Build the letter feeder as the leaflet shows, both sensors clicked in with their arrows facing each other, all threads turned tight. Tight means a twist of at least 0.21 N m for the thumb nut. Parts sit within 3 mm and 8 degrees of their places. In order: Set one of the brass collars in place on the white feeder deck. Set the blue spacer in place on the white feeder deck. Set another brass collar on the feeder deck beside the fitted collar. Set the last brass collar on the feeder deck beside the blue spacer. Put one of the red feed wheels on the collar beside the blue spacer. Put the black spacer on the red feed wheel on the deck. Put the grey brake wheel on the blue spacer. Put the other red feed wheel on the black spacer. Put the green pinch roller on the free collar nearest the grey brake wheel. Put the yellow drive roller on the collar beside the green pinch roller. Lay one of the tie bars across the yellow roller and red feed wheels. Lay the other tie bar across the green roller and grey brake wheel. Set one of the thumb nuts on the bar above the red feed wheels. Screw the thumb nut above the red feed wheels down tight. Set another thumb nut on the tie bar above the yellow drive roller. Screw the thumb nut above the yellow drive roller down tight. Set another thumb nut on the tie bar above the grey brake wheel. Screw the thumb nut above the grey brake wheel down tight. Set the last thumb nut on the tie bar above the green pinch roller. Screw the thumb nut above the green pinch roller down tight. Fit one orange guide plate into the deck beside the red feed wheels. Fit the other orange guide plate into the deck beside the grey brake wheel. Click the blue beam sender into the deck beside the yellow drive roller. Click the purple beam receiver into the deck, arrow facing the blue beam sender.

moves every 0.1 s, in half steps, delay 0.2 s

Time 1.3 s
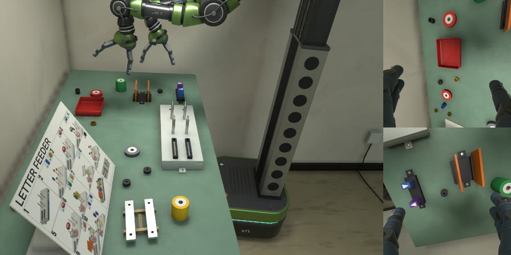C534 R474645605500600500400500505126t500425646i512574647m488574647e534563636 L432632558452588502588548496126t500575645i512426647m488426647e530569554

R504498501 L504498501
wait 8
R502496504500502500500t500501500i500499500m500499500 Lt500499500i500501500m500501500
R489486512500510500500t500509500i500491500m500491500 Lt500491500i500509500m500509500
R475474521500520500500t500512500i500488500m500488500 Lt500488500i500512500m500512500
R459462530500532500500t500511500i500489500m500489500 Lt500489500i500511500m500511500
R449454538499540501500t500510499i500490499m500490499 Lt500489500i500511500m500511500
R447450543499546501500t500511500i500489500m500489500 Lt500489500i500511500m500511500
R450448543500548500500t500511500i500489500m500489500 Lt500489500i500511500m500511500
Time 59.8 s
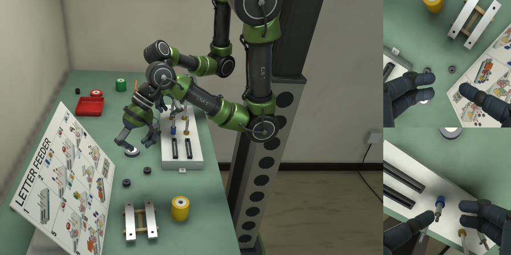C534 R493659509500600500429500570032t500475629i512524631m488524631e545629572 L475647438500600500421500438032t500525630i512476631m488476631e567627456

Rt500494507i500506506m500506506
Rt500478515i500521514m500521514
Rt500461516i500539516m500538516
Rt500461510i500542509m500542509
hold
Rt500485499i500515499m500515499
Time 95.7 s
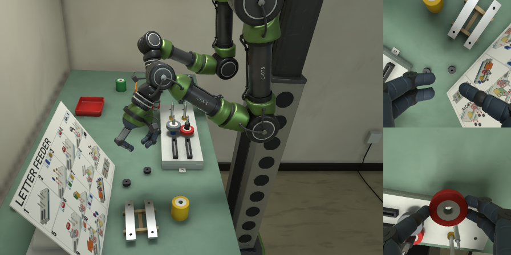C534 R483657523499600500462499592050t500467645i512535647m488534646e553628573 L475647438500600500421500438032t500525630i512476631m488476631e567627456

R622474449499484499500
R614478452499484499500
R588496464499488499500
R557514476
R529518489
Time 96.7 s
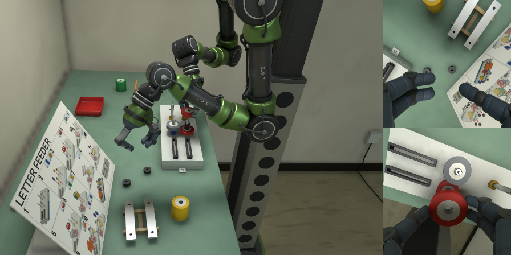C534 R514654510499600500449500586050t500467645i512535647m488534646e554624591 L475647438500600500421500438032t500525630i512476631m488476631e567627456

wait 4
R499504501501500499500
R497510503506500497500
R497520503
R499528501
R500536500
R500538500
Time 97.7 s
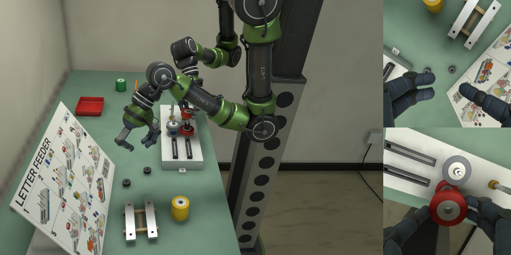C534 R513656510501600502449499586050t500467645i512535647m488534646e554624590 L475647438500600500421500438032t500525630i512476631m488476631e567627456

R503540500
R501536501
R501526501
hold
hold
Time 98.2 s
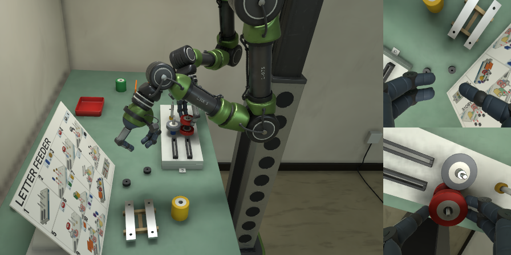C534 R513664510501600502449498586050t500467645i512534646m488534646e555623591 L475647438500600500421500438032t500525630i512476631m488476631e567627456

hold
Rt500508499i500493499m500493499
R500498500t500501500i500500501m500500501
Rt500499500i500502500m500502500
R500492500500502500500t500498500i500503500m500503500
R501470501500506500500t500497500i500503500m500504500
R497442506499514501500t500491500i500507500m500507500
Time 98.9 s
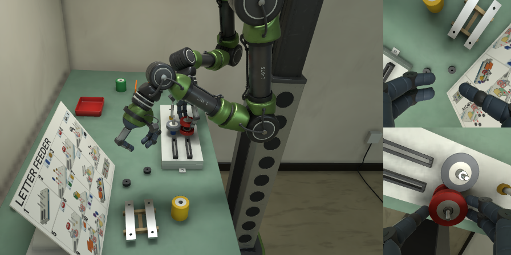C534 R513665510501600502449499586054t500465645i512536647m488535647e555623592 L475647438500600500421500438032t500525630i512476631m488476631e567627456

R484418521499524501500t500490500m500507500
R468412541499534501500t500493501
R446436565500536500500
R430468585500536500500t500499500
R422498597500532500500i500501500
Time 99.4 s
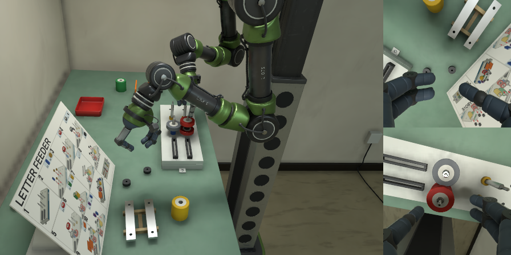C534 R508650516501600501465499594071t500455646i512543647m488543647e559623589 L475647438500600500421500438032t500525630i512476631m488476631e567627456

R418514601501530501500
R417520603501530501500
R415522601501530501500
R417522603501530501500
R417524603501528501500
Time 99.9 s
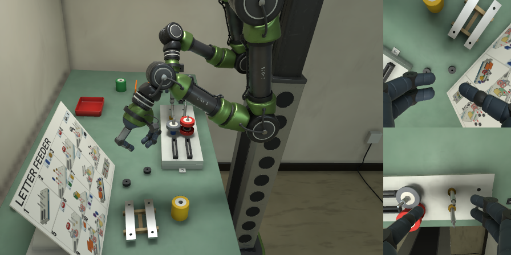C534 R492651535501600500486500599072t500455645i512544647m488543647e568623574 L475647438500600500421500438032t500525630i512476631m488476631e567627456

R417524603501528501500
R415524604501530501500
R415522604503532503500
R415522604501532501500
R415522601501534501500
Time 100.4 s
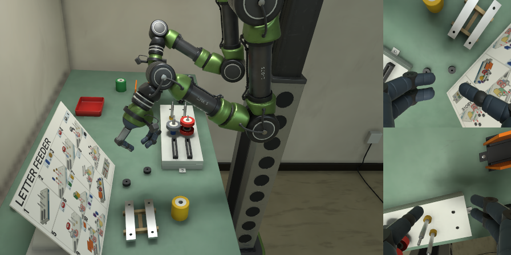C534 R472656559501600499511501599072t500455645i512544647m488543647e554628559 L475647438500600500421500438032t500525630i512476631m488476631e567627456

R415522601501536501500
R415522601503538500500
R417522603503538500500
R417522603501538501500
R417522603501538501500
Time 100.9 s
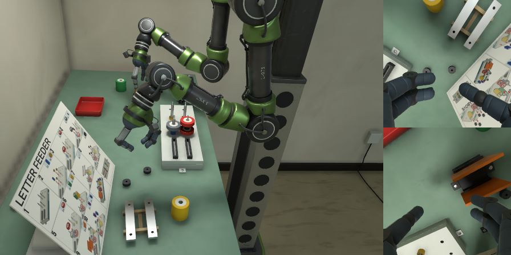C534 R454661581501600499537500593072t500455645i512544647m488543647e535630563 L475647438500600500421500438032t500525630i512476631m488476631e567627456

R415522601501538501500
R417520600503536503500
R418520598503536503500
R425522591501534501500
R444528568501526501500
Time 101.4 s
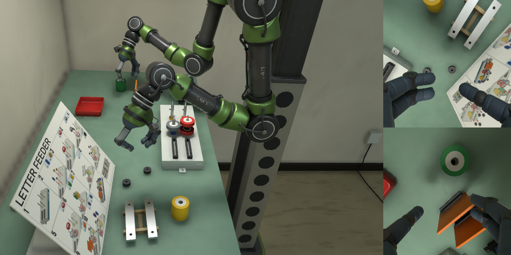C534 R436666603500600499561500579072t500455645i512544647m488543647e519629573 L475647438500600500421500438032t500525630i512476631m488476631e567627456

R466534543501516501500
R487526518
hold
R500502500
hold
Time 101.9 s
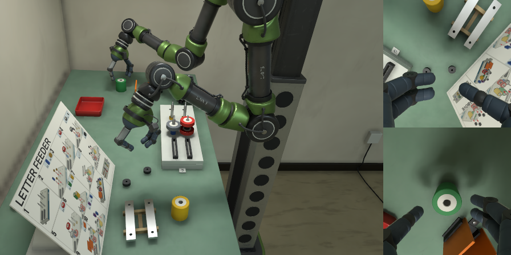C534 R428672612500600499570500571072t500455645i512544647m488543647e512627578 L475647438500600500421500438032t500525630i512476631m488476631e567627456

hold
R500520500t500504500i500496500m500496500
R501540499t500505500i500495500m500495500
R501556499t500505500
R501556499t500505500i500495500m500495500
R501542499t500505500i500495500m500495500
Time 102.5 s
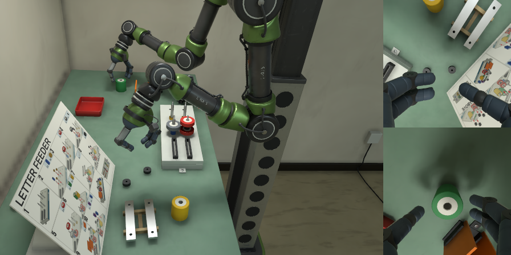C534 R428675612500600500570500571067t500457645i512541647m488541647e512627578 L475647438500600500421500438032t500525630i512476631m488476631e567627456

R501522499t500505500i500495500m500495500
R501508499t500505500i500495500m500495500
R501502499t500505500i500495500m500495500
Rt500505500i500495500m500495500
R503494500t500505500i500495500m500495500
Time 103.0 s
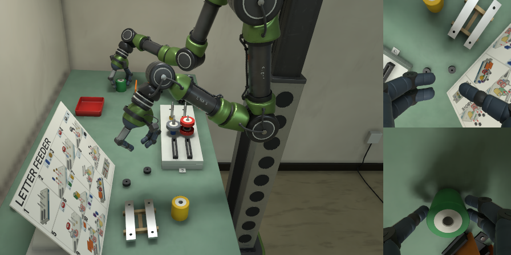C534 R428683612500600500570500571052t500465645i512534647m488534647e513627577 L475647438500600500421500438032t500525630i512476631m488476631e567627456

R504472496t500500501i500494500m500500499
R507446493t500504499i500496499m500496499
R511416485t500510497i500494498m500493498
R516398479t500515495i500492497m500490498
R519386474t500514497i500491498
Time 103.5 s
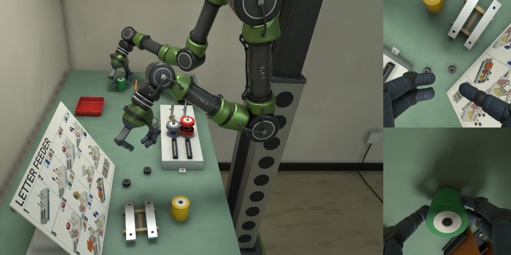C534 R428680612500600500570500571047t500466646i512530647m488531646e513627577 L475647438500600500421500438032t500525630i512476631m488476631e567627456

R521384471500498500500i500490498m500488498
R523386466i500489498
R527392462
R535408453
R540426444500498497500
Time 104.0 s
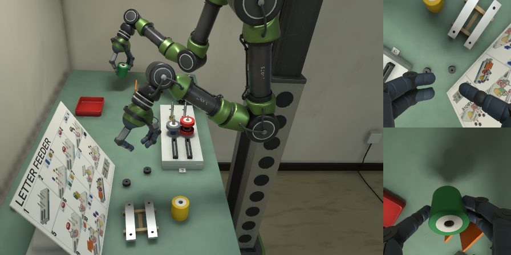C534 R432654606499600500569500572045t500469645i512530646m488531646e514627575 L475647438500600500421500438032t500525630i512476631m488476631e567627456

R537452447
R529470459
R517486478
hold
R503498497
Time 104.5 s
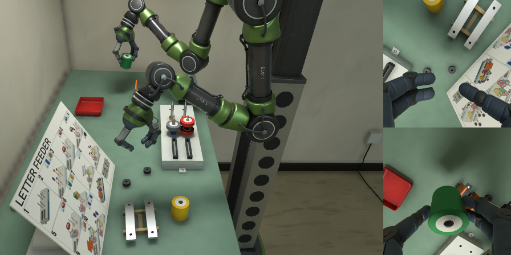C534 R439642596500600501569499573045t500469645i512530646m488531646e517628572 L475647438500600500421500438032t500525630i512476631m488476631e567627456

hold
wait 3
R504496498
hold
hold
hold
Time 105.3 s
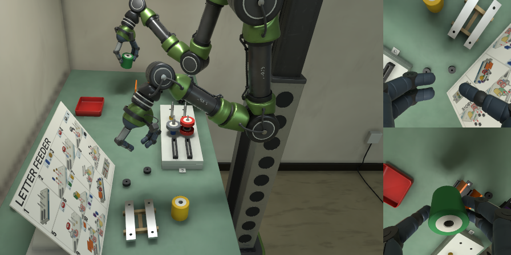C534 R440641595500600500569500573045t500469645i512530646m488531646e518628572 L475647438500600500421500438032t500525630i512476631m488476631e567627456

B500501500
B497505500
B491513500
B483522500
B477531500
B471538500
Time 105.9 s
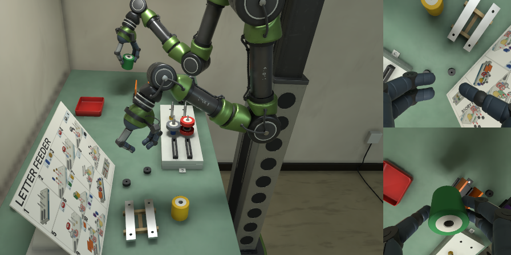C534 R442642592501600500569500573045t500469645i512530646m488531646e520628570 L477647435501600499421500438032t500525630i512476631m488476631e569627453

B467544500
B464549500
B462552500
B461552500
B462551500
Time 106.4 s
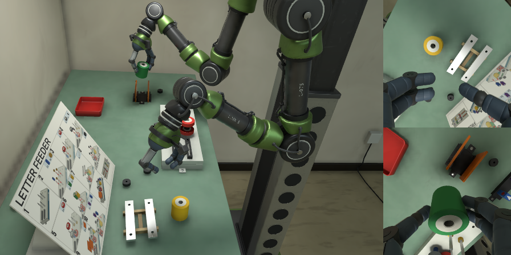C534 R462641570500600500569500573045t500469645i512530646m488531646e538628550 L497647413500600500421500438032t500525630i512476631m488476631e587627433

B463549499
B466546499
B470540500
B475533500
B481526500
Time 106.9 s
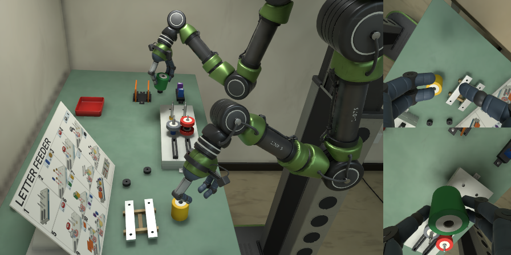C534 R487641543500600500569500573045t500469645i512530646m488531646e564628521 L521647386500600500421500438032t500525630i512476631m488476631e613627404

B487517500
B494507500
hold
hold
hold
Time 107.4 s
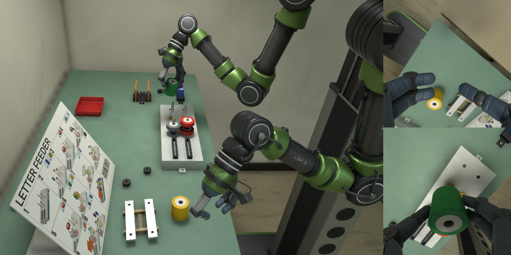C534 R494641536500600500569500573045t500469645i512530646m488531646e571628513 L528647379500600500421500438032t500525630i512476631m488476631e620627396

hold
hold
hold
hold
hold
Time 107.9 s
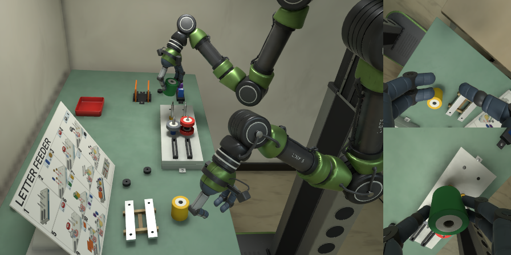C534 R493641536500600500569500573045t500469645i512530646m488531646e571628513 L528647379500600500421500438032t500525630i512476631m488476631e620627397

R510518501
R520534499499502501500
R524542498
R518536498
R510524498
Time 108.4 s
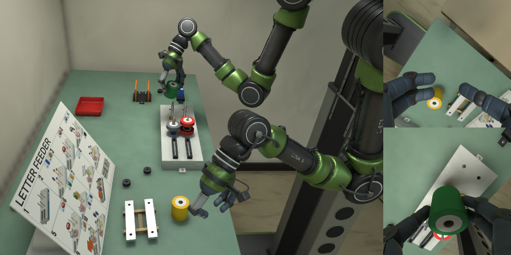C534 R495646536500600500569500572045t500469645i512530646m488531646e575629511 L528647379500600500421500438032t500525630i512476631m488476631e620627397

hold
hold
hold
hold
hold
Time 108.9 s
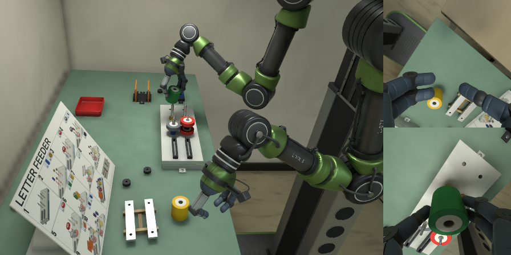C534 R496649536500600500569500572045t500469645i512530646m488531646e577630510 L528647379500600500421500438032t500525630i512476631m488476631e620627397

hold
hold
R503498503
hold
R504496501500502500500
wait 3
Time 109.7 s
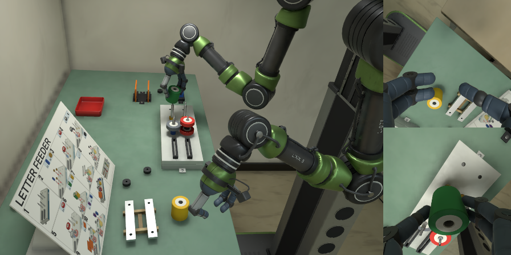C534 R496649536500600500570500572045t500469645i512530646m488531646e577630510 L528647379500600500421500438032t500525630i512476631m488476631e620627397

R500498500498500496500
R500498500495500493500
R499498501494500492500
R501498501494500492500
R501498501494500492500
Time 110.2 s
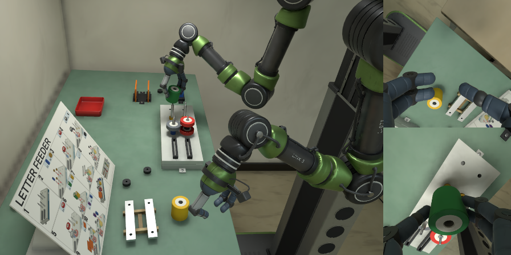C534 R496649536503600498570499571045t500469645i512530646m488531646e575629511 L528647379500600500421500438032t500525630i512476631m488476631e620627397

R501498501492500490500
R501498501492500490500
R499498501492500490500
R499498501494500492500
R501496501494500492500
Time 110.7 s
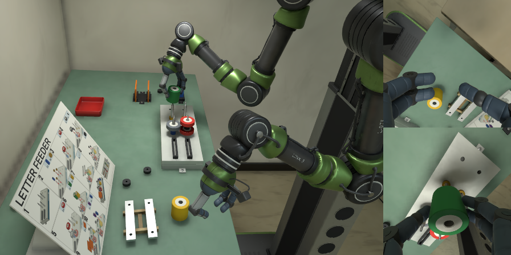C534 R496649537510599492570498571045t500469645i512530646m488531646e571628514 L528647379500600500421500438032t500525630i512476631m488476631e620627397

R501498501494500492500
R501496501492500490500
R500498500492500490500
R500498500492500490500
R500502500
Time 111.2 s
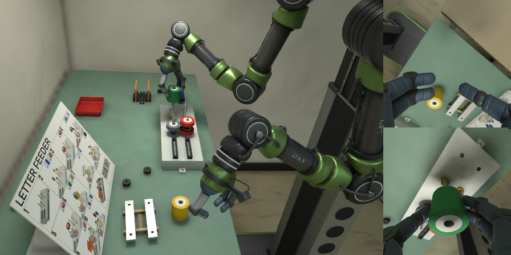C534 R496649537516598488570497572045t500469645i512530646m488531646e568628516 L528647379500600500421500438032t500525630i512476631m488476631e620627397

R501508501
R503518500
R503530500
R503540497
R501550499
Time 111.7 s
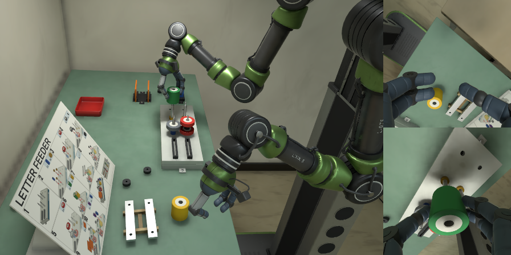C534 R496652537520597485570497572045t500469645i512530646m488531646e567627517 L528647379500600500421500438032t500525630i512476631m488476631e620627397

R501564499
R503574500
R503568500
R503552500
R503528500
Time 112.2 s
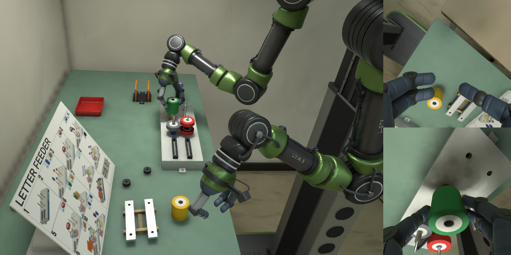C534 R496666537520597485570497572045t500469645i512530647m488531646e570628515 L528647379500600500421500438032t500525630i512476631m488476631e620627397

R503512500
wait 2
Lt500501500
Lt500507506i500494506m500494506
Lt500522515i500479515m500479515
Lt500539516i500462516m500461516
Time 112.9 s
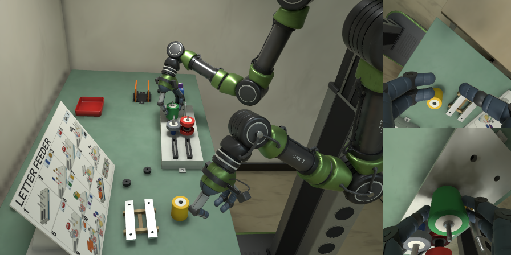C534 R496670537519597485570497572045t500469645i512530647m488531646e571628514 L528647379500600500421500438032t500525630i512476631m488476631e620627397

Lt500539510i500458509m500458509
Lm500471502
Lt500515499i500485499m500485499
Lt500507499i500495499m500495499
hold
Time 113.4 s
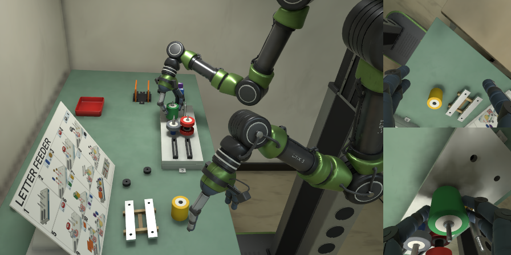C534 R496670537519597485570497572045t500469645i512529646m488531646e571628514 L528647379500600500421500438120t500568647i512431647m488431647e620627397

Rt500510498i500493499m500492499 L500500503t500496500i500504500m500504500
Rt500503500i500498500m500497500 L490508526t500488500i500512500m500512500
R503498500t500499500i500501500m500501500 L474518552500502500500m500512500
R503496500t500498500i500502500m500502500 L458532581500504500500t500490499i500511499m500511499
R501490501t500497500i500503500m500503500 L449546597500504500500t500490499i500510499m500511499
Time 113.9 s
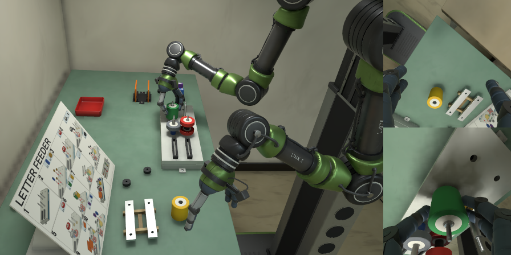C534 R496670537519597485570497572047t500467646i512530647m488531647e571628514 L526649383500600500421500438112t500565646i512436647m488436647e619628395

R500468503t500496500i500504500m500504500 L448560604501504501500t500489500i500511500m500511500
R501442511501502501500t500493500i500508500m500507500 L448570604501504501500t500488500i500512500m500513500
R503428541507508507500t500495500 L452576597501504501500t500489500i500511500m500506500
R506428573512516514500 L456578587t500496500i500505500m500505500
R507444604518524519500 L466566567501502501500t500496500i500504500m500504500
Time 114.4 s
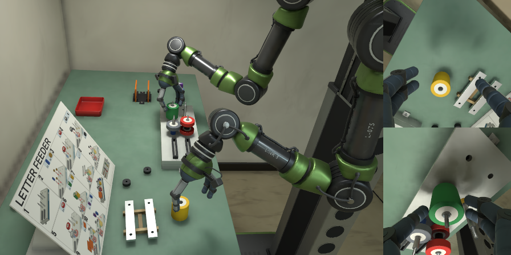C534 R496662539518597486571497571060t500460646i512537647m488538647e570628515 L514662404500600499419500441080t500549646i512452647m488452646e608629391

R508460621519528520500 L479548546501502501500t500497500i500503500m500505500
R507470629519528520500 L490526526i500502500m500502500
R507472631518528516500 Lt500495500i500504500m500504500
R506474633513530512500 Lt500499500i500500501m500500501
R506474633509530505500 Lt500501500i500499500m500499500
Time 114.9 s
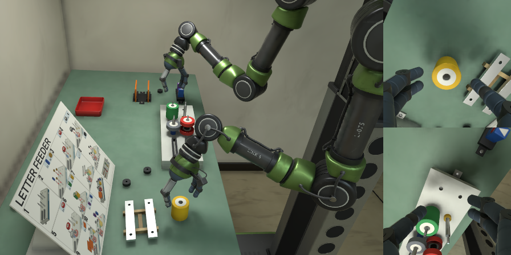C534 R497653565502600497583500555063t500460645i512539647m488539647e569627521 L509672414500600499419500442071t500544646i512456646m488456646e603630392

R506474630504528501500 Li500499500m500499500
R505476622503526500500
R504480596500522500500
R503484568501516501500
R503490538
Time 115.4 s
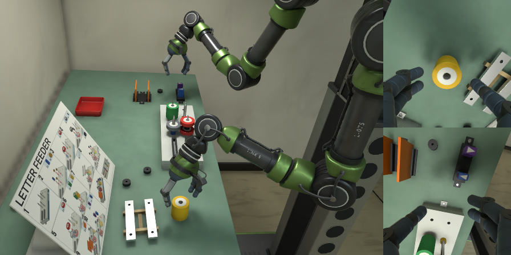C534 R497649590500600500592500539063t500460645i512539647m488539647e564623532 L509672414500600500419500442072t500545646i512456647m488456647e603630392

hold
hold
hold
hold
hold
L501520499t500496500i500504500m500504500
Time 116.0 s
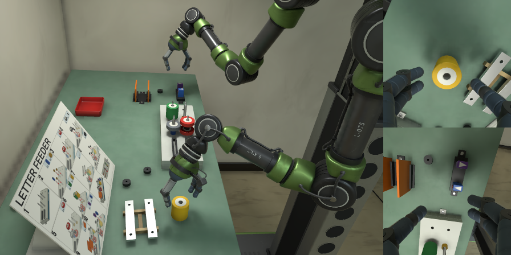C534 R497648597500600500594500534063t500460645i512539647m488539647e563621538 L509672414500600500419500442072t500545646i512456647m488456647e603630392

L500542500t500495500i500505500m500505500
L501558499i500505500m500505500
L501558499t500495500i500505500m500505500
L501542499t500495500i500505500m500505500
L501524499t500495500i500505500m500505500
Lt500495500i500505500m500505500
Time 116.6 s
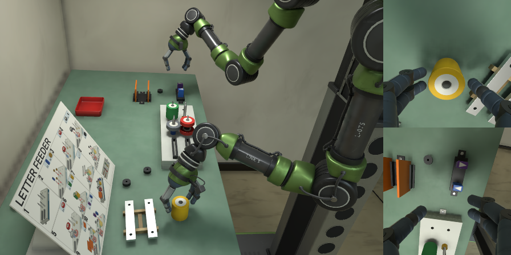C534 R497648597500600500594500534063t500460645i512539647m488539647e563621538 L509681414500600500419500442060t500539646i512462647m488462647e603630392

Lt500495500i500505500m500505500
Lt500495500i500505500m500505500
L501494501t500495500i500505500m500505500
L502476515500506500500t500499500i500500499m500505500
L502456537500514500500t500495499i500504499m500503499
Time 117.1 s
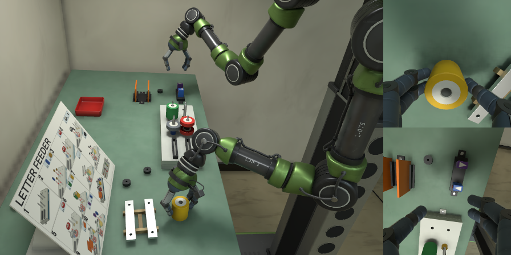C534 R497648597500600500594500534063t500460645i512539647m488539647e563621538 L509683414500600500419500442047t500533646i512468647m488468647e603630392

L502444569500526500500t500490497i500507498m500506498
L502444599500534500500t500485496i500511498m500509498
L502446619501540499500m500510498
L503446624501542499500i500511498
L503446624501544499500m500511498
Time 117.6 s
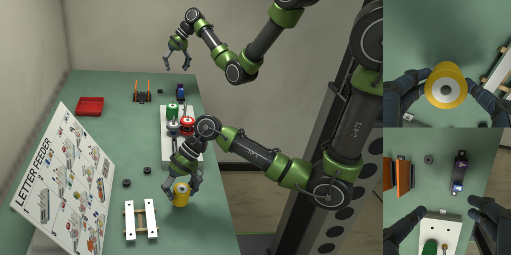C534 R497648597500600500594500534063t500460645i512539647m488539647e563621538 L509675425500600499412499453045t500531645i512469646m488469646e600630393

L503446624503544500500
R503496497 L504448626503544500500
L504448626501544501500
L503452627500544500500
L503452627500544500500
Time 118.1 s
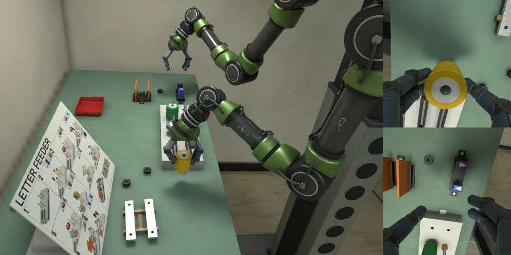C534 R497648597500600500594500534063t500460645i512539647m488539647e563621538 L509664452500600500401500483044t500531645i512469646m488470647e590630400

L503454627501544499500
L503456627503546500500
L504458629503546500500
L503458630503546500500
L503460630503546500500
